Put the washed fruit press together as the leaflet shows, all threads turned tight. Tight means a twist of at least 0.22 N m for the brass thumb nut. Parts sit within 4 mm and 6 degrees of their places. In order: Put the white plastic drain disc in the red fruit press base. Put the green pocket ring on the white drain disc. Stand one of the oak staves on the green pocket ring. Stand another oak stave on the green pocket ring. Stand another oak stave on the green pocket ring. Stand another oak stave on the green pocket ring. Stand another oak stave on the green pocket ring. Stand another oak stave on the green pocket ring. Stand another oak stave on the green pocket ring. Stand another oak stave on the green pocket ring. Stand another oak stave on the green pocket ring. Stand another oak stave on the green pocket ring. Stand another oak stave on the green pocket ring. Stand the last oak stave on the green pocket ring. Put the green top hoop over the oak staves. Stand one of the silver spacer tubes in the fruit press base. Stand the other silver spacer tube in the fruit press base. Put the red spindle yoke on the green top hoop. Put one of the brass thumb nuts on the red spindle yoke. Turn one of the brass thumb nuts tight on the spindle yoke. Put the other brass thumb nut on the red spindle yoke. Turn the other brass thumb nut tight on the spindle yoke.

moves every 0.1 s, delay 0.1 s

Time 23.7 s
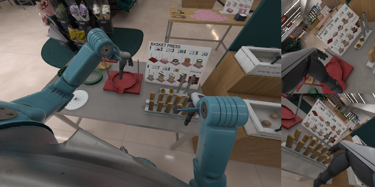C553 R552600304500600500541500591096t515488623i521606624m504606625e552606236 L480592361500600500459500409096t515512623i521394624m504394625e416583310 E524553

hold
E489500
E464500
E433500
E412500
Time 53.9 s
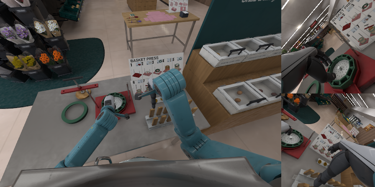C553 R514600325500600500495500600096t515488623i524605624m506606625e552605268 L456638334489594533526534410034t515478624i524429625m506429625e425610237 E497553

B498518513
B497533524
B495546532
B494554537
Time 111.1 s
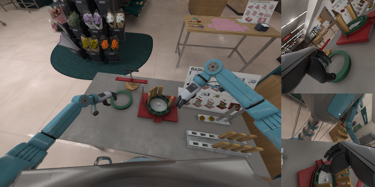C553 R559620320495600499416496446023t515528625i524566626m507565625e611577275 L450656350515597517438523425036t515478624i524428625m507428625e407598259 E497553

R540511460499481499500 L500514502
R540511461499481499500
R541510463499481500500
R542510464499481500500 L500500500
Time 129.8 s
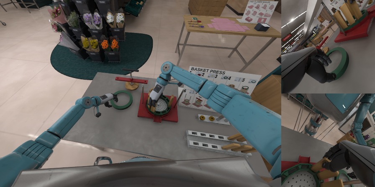C553 R521635335497600495432494427008t515535625i525557626m507558626e574574301 L450659351515597518438523425036t515478624i524428625m507428625e408599260 E497553

Rt500499499i500501499m500502499
Rt500498499i500503499m500502499
R500498500t500498500m500503500
R500488500t500494500i499508500m500506500
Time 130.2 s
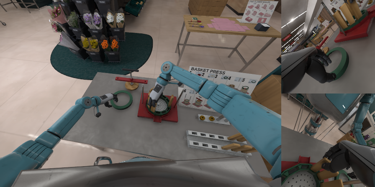C553 R521634335497600495432494427012t515533624i525559626m507561625e575573301 L450659351515597518438523425036t515478624i524428625m507428625e408599260 E497553

R501479500t500496500i499506500m500504500
R503478499500497500500
R507483496500494500500
R520487489501489500500t500499500m500501500
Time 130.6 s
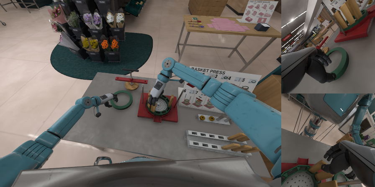C553 R522627334497600495434494425022t515529624i524565626m507565625e578571302 L450659351515597518438523425036t515478624i524428625m507428625e408599260 E497553

R534490481501485500500
R544494476500484500500e536495489
R547496475500485500500e537494486
R547497474500486500500e537494482
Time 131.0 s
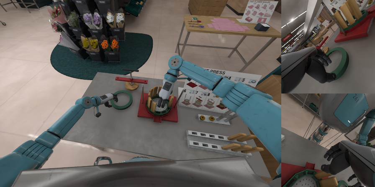C553 R536623326498600496451496413023t515528624i524566626m507566625e592569297 L450659351515597518438523425036t515478624i524428625m507428625e408599260 E497553

R547498474500486500500
R548499473500488500500
R548500473500490499500
R548500473499492499500
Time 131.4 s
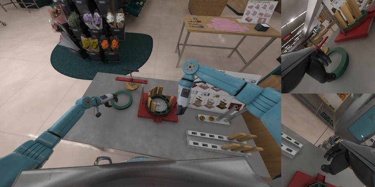C553 R557622315498600497468497405023t515528624i524566626m507566625e608567287 L450660351515597518438523425036t515478624i524428625m507428625e409599260 E497553

R547500473499493500500
R547500473500494500500
R547500473500495500500
R547501473499496500500
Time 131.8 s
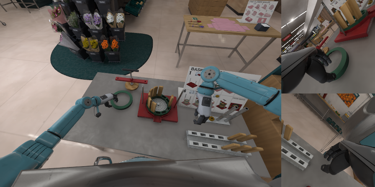C553 R577622304499600497477497403023t515528624i524566626m507566625e621561274 L450660351515597518438523425036t515478624i524428625m507428625e409599260 E497553

R546502473
R546502472500498500500
R546503472500498500500
R546505472500498500500
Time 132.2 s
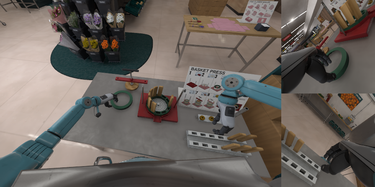C553 R596623292498600497481497402023t515528624i524566626m507566625e630552259 L450660351515597518438523425036t515478624i524428625m507428625e409599260 E497553

R546509473500498499500
R543515475
R538522478
R525526485
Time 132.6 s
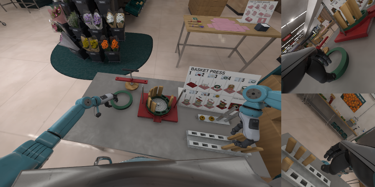C553 R617630280499600497483497401023t515528624i524566626m507566625e634545251 L450660351515597518438523425036t515478624i524428625m507428625e409599260 E497553

R513527492
R504525498500500500500
R501521500
R500511500
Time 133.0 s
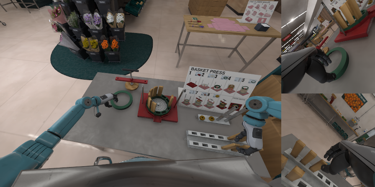C553 R620639278499600497483496401023t515528624i524566626m507566625e633549252 L450660351515597518438523425036t515478624i524428625m507428625e409599260 E497553

R499504500
hold
hold
hold
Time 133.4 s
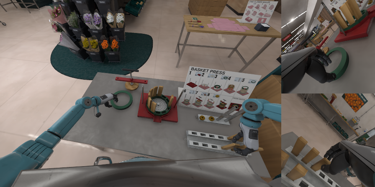C553 R620641278499600497483497401023t515528624i524566626m507566625e633550252 L450660351515597518438523425036t515478624i524428625m507428625e409599260 E497553

R500501500t500505500i500493500m499495500
R499502500
Rt500505500i500493499m500495500
Rt500505500i500493499m500495500
Rt500505500i500494500m500495500
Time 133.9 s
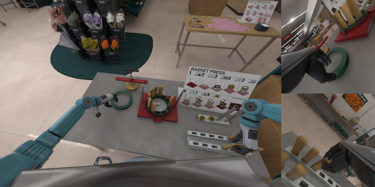C553 R620642278499600497483497401011t515533625i524558625m506560625e633550252 L450660351515597518438523425036t515478624i524428625m507428625e409599260 E497553

Rt500501500i500498500m500495500
Rt500502499i499498499m500499499
R500499501t501508497i499496498m500498498
R500489501t501514496i498494498m500496498
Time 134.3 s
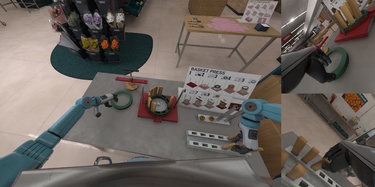C553 R620641278499600497483497401009t515533625i524556626m506558625e633550252 L450660351515597518438523425036t515478624i524428625m507428625e409599260 E497553

R500478500t502517494i498492497m500494497
R500474500500501500500t502515495
R500478500499503500500
R499485501499508500500
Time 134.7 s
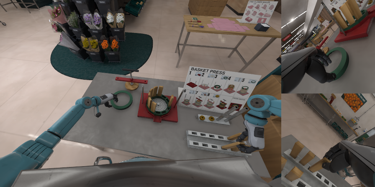C553 R620632278499600497481497402007t515535624i524556626m507558625e634545250 L450660351515597518438523425036t515478624i524428625m507428625e409599260 E497553

R499491502500514500500
R498494505500517500500
R496494507500519500500
R494493510500520500500
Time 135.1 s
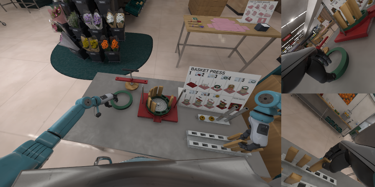C553 R619629280499600497459496409007t515535624i524556626m507558625e634543249 L450660351515597518438523425036t515478624i524428625m507428625e409599260 E497553

R494492512500520500500
R493492514500519500500
R491491515500519501500
R489491518500520501500
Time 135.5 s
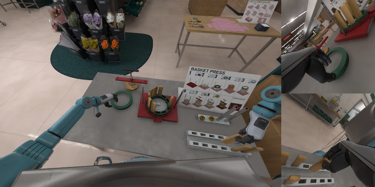C553 R616625285498600497435496424007t515535624i524556626m507558625e634542249 L450660351515597518438523425036t515478624i524428625m507428625e409599260 E497553

R489490520500520500500
R487490522500519500500
R487489523500519500500
R486489524500519500500
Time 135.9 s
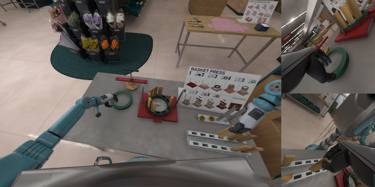C553 R610621295497600498416496446007t515535624i524556626m507558625e634543250 L450660351515597518438523425036t515478624i524428625m507428625e409599260 E497553

R485489526500520500500
R484489527500520500500
R485490527500519500500
R484490527501519500500
